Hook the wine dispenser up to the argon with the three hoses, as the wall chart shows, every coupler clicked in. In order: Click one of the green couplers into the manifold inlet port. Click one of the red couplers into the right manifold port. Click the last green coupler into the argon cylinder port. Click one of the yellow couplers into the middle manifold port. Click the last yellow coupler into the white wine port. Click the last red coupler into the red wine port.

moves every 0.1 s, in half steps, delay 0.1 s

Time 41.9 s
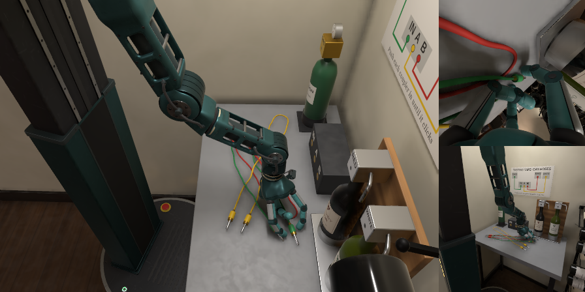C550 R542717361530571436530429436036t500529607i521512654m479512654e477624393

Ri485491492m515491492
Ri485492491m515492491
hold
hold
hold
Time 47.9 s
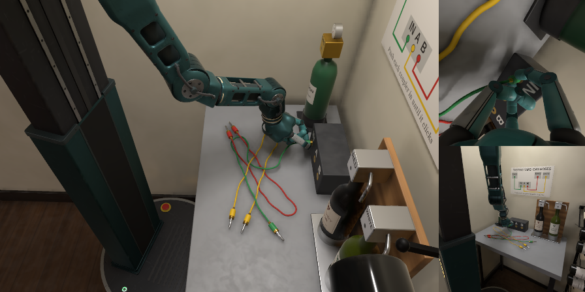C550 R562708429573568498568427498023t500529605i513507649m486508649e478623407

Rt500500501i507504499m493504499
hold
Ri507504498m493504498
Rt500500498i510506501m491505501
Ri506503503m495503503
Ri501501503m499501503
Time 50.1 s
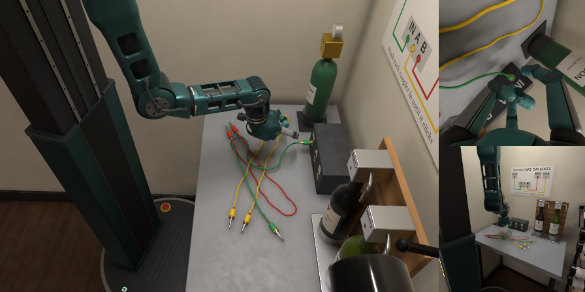C550 R544699433563569536560427533040t500530606i524514653m476514652e458628398

R445500520498442500500
R443498522498442500500
R443498522500442500500
R443500520500440502500
R445498522500440500500
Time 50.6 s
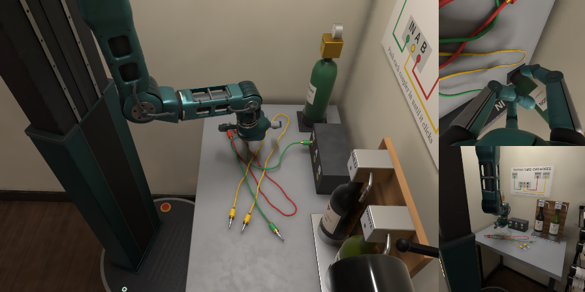C550 R528698440536569562535428560040t500529606i524514653m476514652e453628396

R446498524498440500500
R444500524498442500500
R447504522498442500500
R449510520498444500500
R463520517500452500500
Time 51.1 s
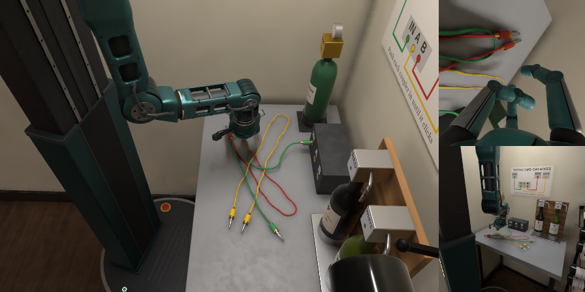C550 R513699446500571571499429571040t500529606i524514653m476514652e453628396

R479526512500462500500
R490524505500472500500
R496516502500482500500
R498508500
hold
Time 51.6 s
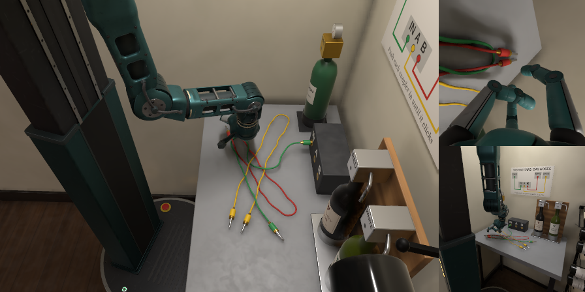C550 R510704448484570569483429568040t500530606i524514653m476514652e458628398

hold
hold
R502508504
R507518510498498500500
R511528515
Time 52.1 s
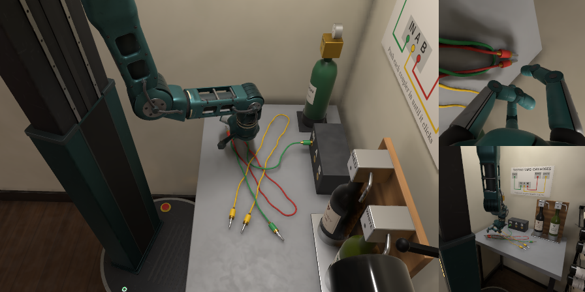C550 R510706448483571569483429569040t500530606i524514653m476514652e459628399

R511538517500496500500
R509540513
R504534506
R500526500
R498520498
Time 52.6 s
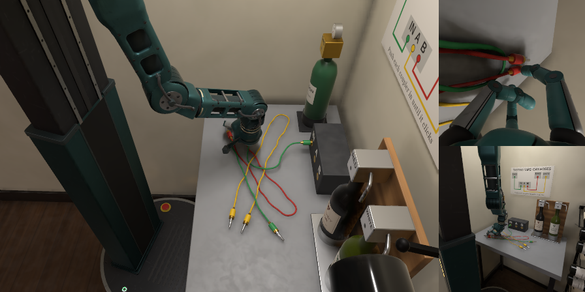C550 R512715451482570569482429568040t500529606i524514653m476514652e467627402

R492512497
R488506495
R488504495
R490502497
hold
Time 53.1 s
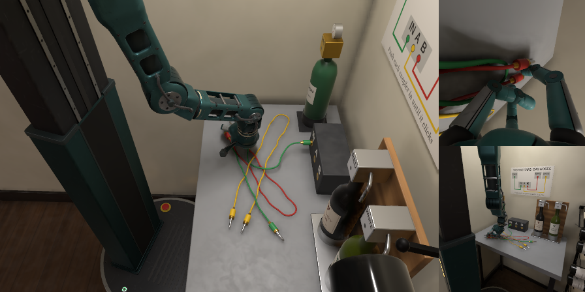C550 R509717450482571568482429568040t500529606i524514653m476514652e466627401

hold
hold
Ri493496501m507496501
Ri484491493m515491494
Ri484491493m515491493
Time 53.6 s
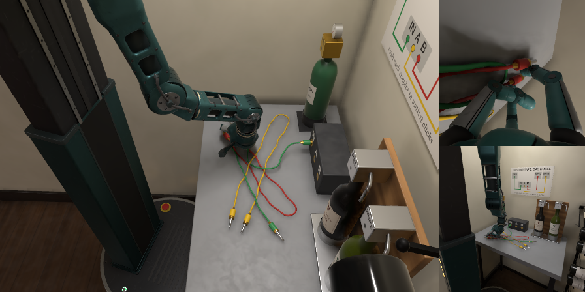C550 R509717450482571569482429568032t500530606i519511653m482510652e465627401

Ri485491492m515491492
Ri485492491m514492491
Rm514492491
hold
hold
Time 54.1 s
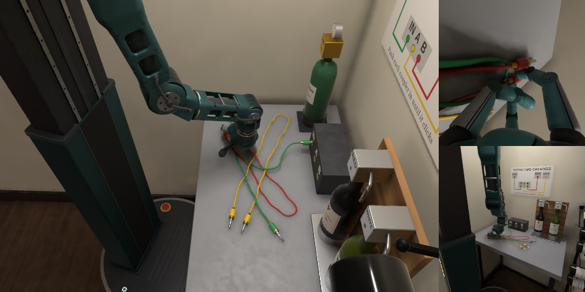C550 R509717450482571569482429568024t500529606i515508650m488507648e465627401

hold
hold
R500500500
R500492500
R500480500500502500500
R500468498500510500500
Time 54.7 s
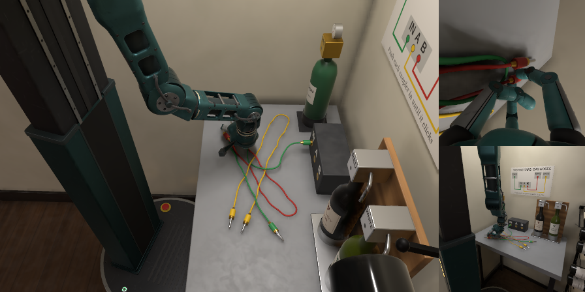C550 R509715450483571569482429568024t500530606i515508650m488507648e464627401

R500460494500518500500
R503456486500526500500
R506460475500532502500
R511472463500536502500
R515482457500538500500
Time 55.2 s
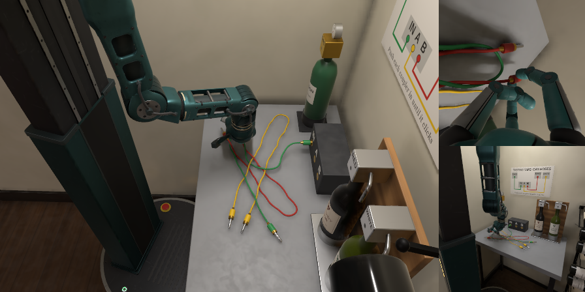C550 R511705445499571570500430571023t500529606i515508650m488507648e453628396

R517488453500538500500
R517490453500538500500
R517492453500538500500
R515492453500538500500
R515492453500538500500
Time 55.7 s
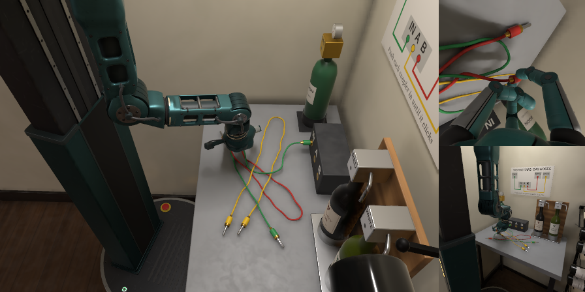C550 R516702432524571566524429567023t500530606i515508650m488507647e445628394

R517490453500540498500
R517492453500540500500
R519492455500538500500
R521494454500538500500
R523496456498538500500
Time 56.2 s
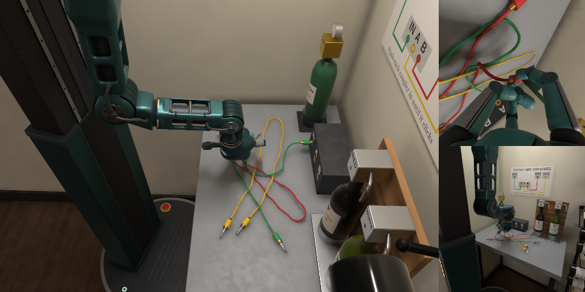C550 R521700419546571554546429554023t500529606i515509650m488507647e439628395

R525500458498538500500
R527502458500538500500
R529502458500538498500
R531504460500538498500
R531504462498538500500
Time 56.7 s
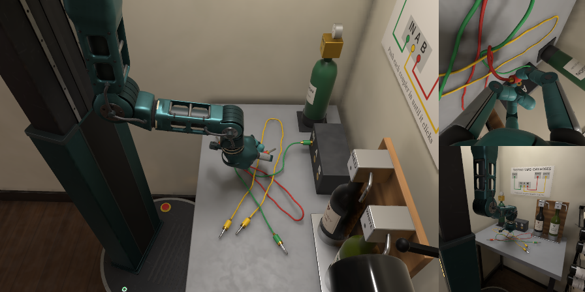C550 R528700408562570535561429534023t500530606i515509650m488507647e440628396

R531504462498538500500
R529504460500538500500
R531504462500538500500
R534504464500538500500
R534504470500536500500
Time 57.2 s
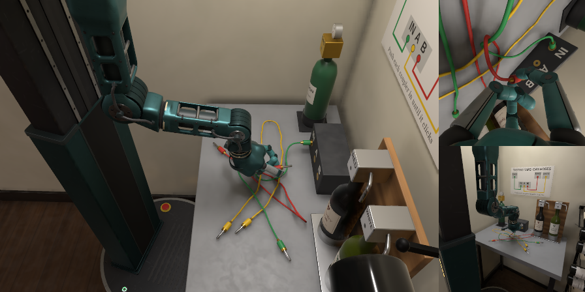C550 R537702397570571511570429511023t500529606i515509650m488507647e446628396

R532502476500532500500
R529502484500524500500
R521502490500516500500
R514500495500510500500
hold
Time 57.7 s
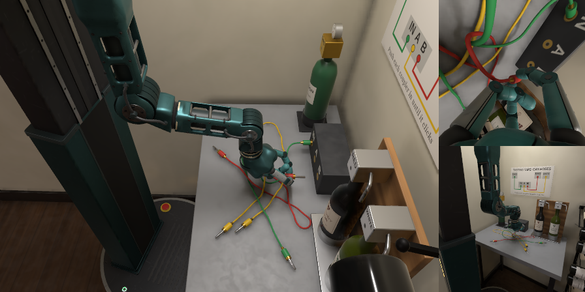C550 R543702392571571497571429497023t500530606i515509650m488507647e452628395

hold
hold
hold
hold
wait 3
R504506504
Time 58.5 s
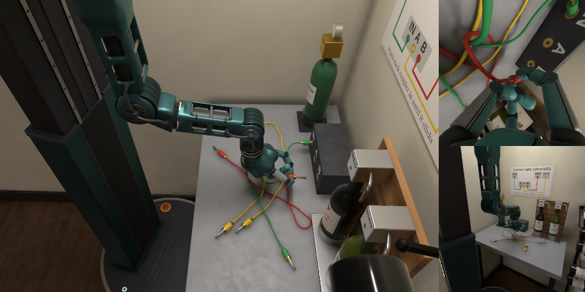C550 R543702392571571497571429497023t500530606i515509650m488507647e452628395

R511512509500500498500
R519520517500500494500
R524526522500500494500
R527522518500500494500
R531514512
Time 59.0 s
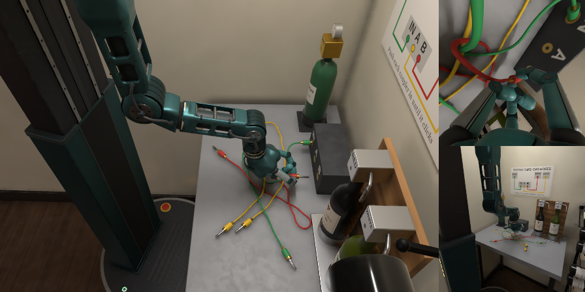C550 R548707396573568496568427497023t500530606i515509650m488507647e458628396

R530506504
R530500500
R528500498
R528500498
R528500498
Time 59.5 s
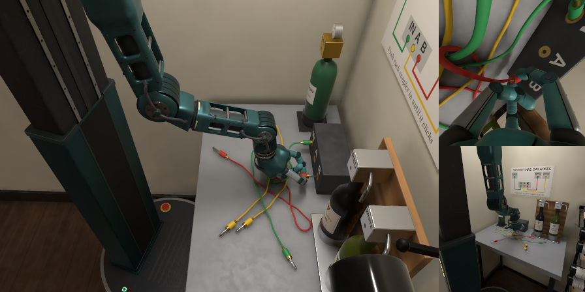C550 R555708396574567496567426497023t500530606i515509650m488507647e466627396

R532498498
R538498497
R540498499
R542498499
R542500499
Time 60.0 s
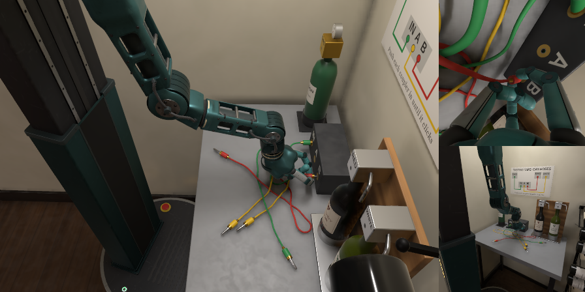C550 R560708396573568496568427497023t500530606i515508649m489507647e472626396

hold
Rt500500498
R516498499t500499497
R506496500
R500498500
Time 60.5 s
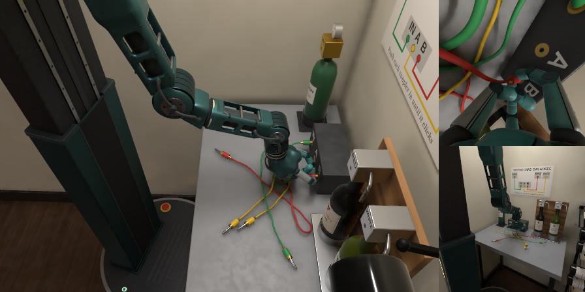C550 R561708396574568497568426497023t500529604i514508648m488507647e472626396

R496498500
hold
Rt500501502
R498500500
Rt500501503
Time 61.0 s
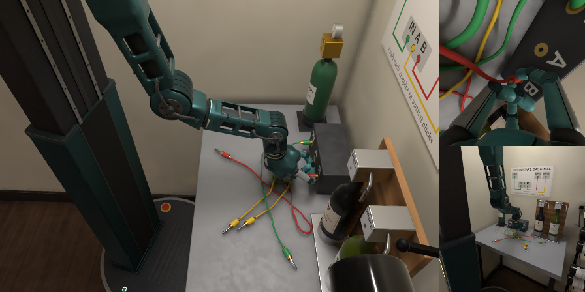C550 R561708396574567496567426497023t500529604i515508649m488507647e471626396

hold
Rt500499498
R496500500
hold
hold
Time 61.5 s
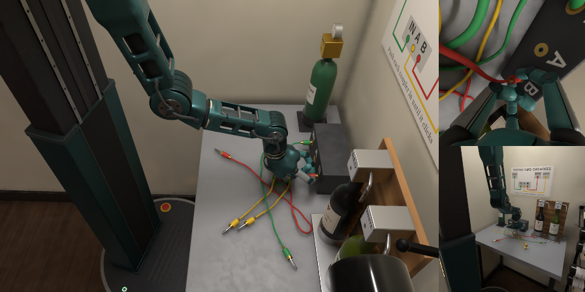C550 R561708396574567496567426497023t500529604i515508649m488507647e471626396

Ri503502499m497502498
Rt500500501i507504499m493504499
Ri507504498
Rt500501502i507504498m493504498
R500500500t500501502i506503502m490506502
Ri503501504m494503505
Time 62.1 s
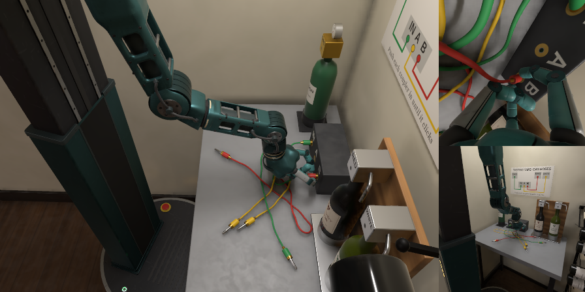C550 R560708396574567496567426497035t500529605i522513647m480511645e470626396

Rt500500501i499500503m500500503
Ri499499503m502499503
Rm501500503
hold
hold
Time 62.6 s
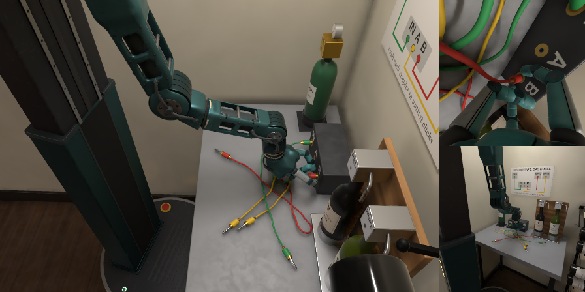C550 R560708396574567496567426497039t500529607i524514652m476514652e470626396

hold
hold
hold
R502500500
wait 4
R494492498
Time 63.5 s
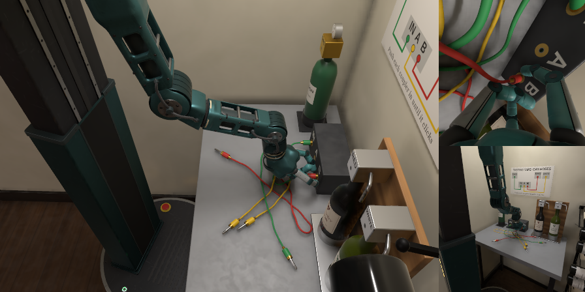C550 R560708396574567496567426497039t500529607i524514653m476514652e471626396

R484482499500502500500
R465468492500512500500
R453458481500522500500
R449464453500534502500
R455478425500542502500
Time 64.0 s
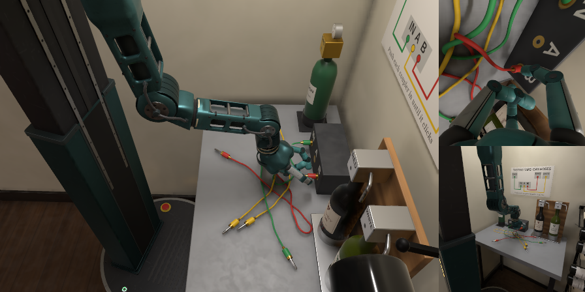C550 R552701393573568488567426490039t500529607i524514653m476514652e458628396

R463490406500546502500
R469498402500546502500
R471498400500546502500
R469498402500546502500
R469498404500546502500
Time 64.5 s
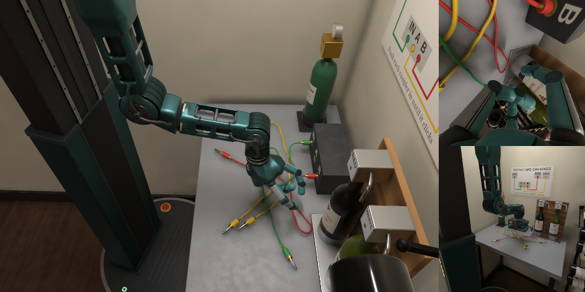C550 R542699368561569461558428463039t500529607i524514653m476514652e455628395

R471502408500544502500
R479514425500538502500
R486526447500530502500
R492528470500520502500
R497520488500512500500
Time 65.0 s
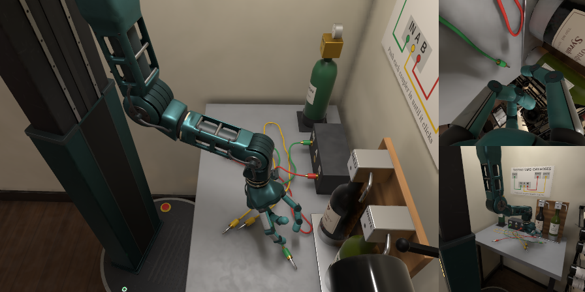C550 R536702348543571444544429444039t500529607i524514653m476514652e460628392

R498512498500506500500
hold
hold
hold
R502506498
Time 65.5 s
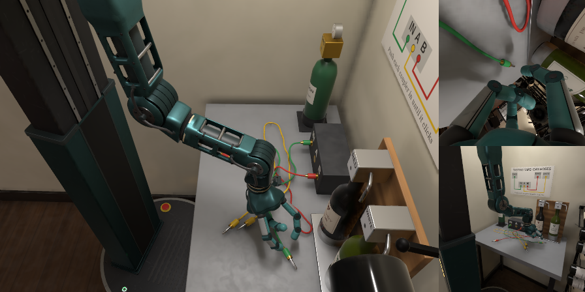C550 R535704347541571442541429443039t500529607i524514653m476514652e461628392

R504514494
R507526489500498500500
R507536487500496500500
R505538492
R502534496
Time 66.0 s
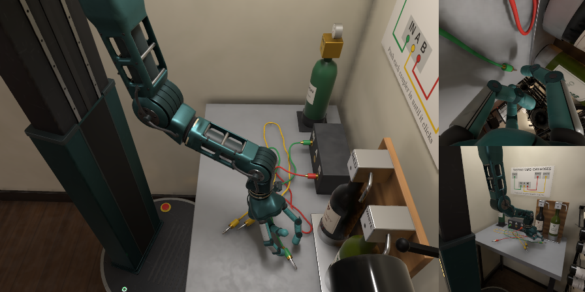C550 R537711345542571443542429444039t500529607i524514653m476514652e466627389

R502526498
R500520500
R500514502
R498510502
hold
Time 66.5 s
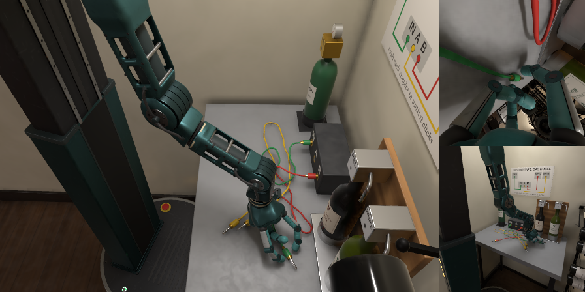C550 R537716344542571443542429444039t500529607i524514653m476514652e469626388

hold
hold
R500500500i492495500m508495500
Ri487493496m513493496
Ri484491493m516491493
Ri485491492m515491492
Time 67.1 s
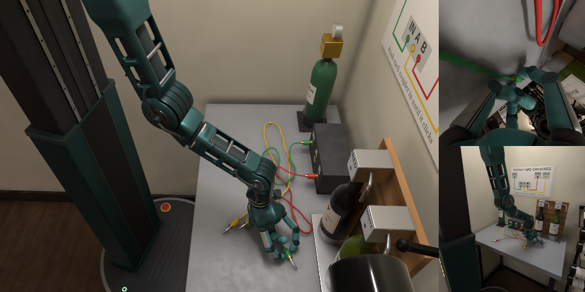C550 R537717344542571443542429444025t500529607i515508650m486508650e469626388

Ri485491491m515492491
Ri485492491
hold
Rm515492491
hold
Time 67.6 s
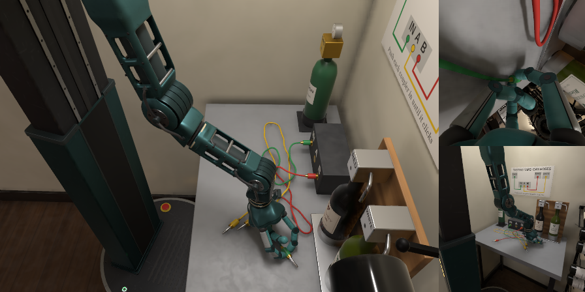C550 R537717344542571443542429444023t500529607i513507649m486508650e469626388

hold
R500492500
R500480500502498500500
R500460502502496498500
R492444507502494496500
R478432526504490496500
R463428547504486494500
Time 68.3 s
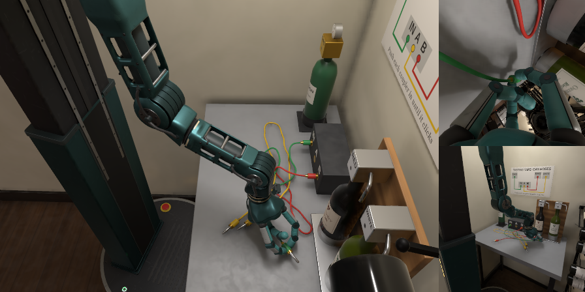C550 R536707346545571446543430444023t500529607i513507649m486508650e459628392

R452432561504482494500
R445438568506482494500
R445440570508482497500
R447440570510482503500
R453444567513484515500
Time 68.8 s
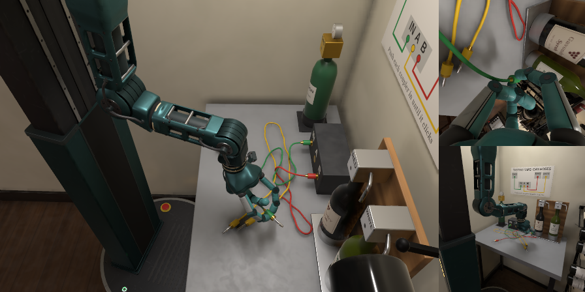C550 R523690363555572458550431447023t500529607i513507649m486508650e437627400

R459446567516484523500
R469446574514484523500
R478448586511486517500
R486450593513494507500
R491450597516500497500
